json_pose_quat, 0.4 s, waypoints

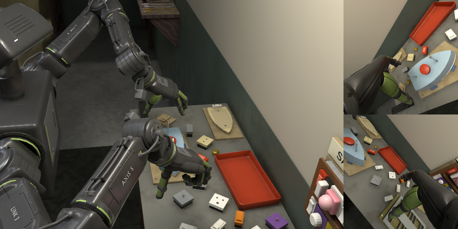R 416 -226 156, 1 -1 -100, 94 34 0, 96, tips 15 -12 123, 23 106 124, 6 106 125, -10 40 66, -21 39 60. L 425 114 149, -1 27 -96, -100 1 1, 96, tips 15 12 123, 24 -103 125, 6 -106 125, -10 -40 66, -22 -39 59. Base. Camera 271 -856 782, 15 82 -55, 99 -16 3
{"right": {"position": [0.416, -0.226, 0.156], "rotation": [0.004, 0.575, 0.818, -0.002], "gripper": 0.096, "thumb": [0.015, -0.012, 0.123], "index": [0.023, 0.106, 0.124], "middle": [0.006, 0.106, 0.125], "ring": [-0.010, 0.040, 0.066], "little": [-0.021, 0.039, 0.060]}, "left": {"position": [0.425, 0.114, 0.149], "rotation": [0.095, -0.698, 0.703, 0.100], "gripper": 0.096, "thumb": [0.015, 0.012, 0.123], "index": [0.024, -0.103, 0.125], "middle": [0.006, -0.106, 0.125], "ring": [-0.010, -0.040, 0.066], "little": [-0.022, -0.039, 0.059]}, "base": [0.000, 0.000, 0.000]}

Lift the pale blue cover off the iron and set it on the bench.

{"right": {"middle": [0.005, 0.106, 0.125], "ring": [-0.010, 0.040, 0.067]}, "left": {"position": [0.438, 0.070, 0.122], "rotation": [0.119, -0.694, 0.699, 0.124], "thumb": [0.015, 0.012, 0.124], "index": [0.024, -0.105, 0.125], "middle": [0.006, -0.107, 0.125], "little": [-0.021, -0.039, 0.059]}}
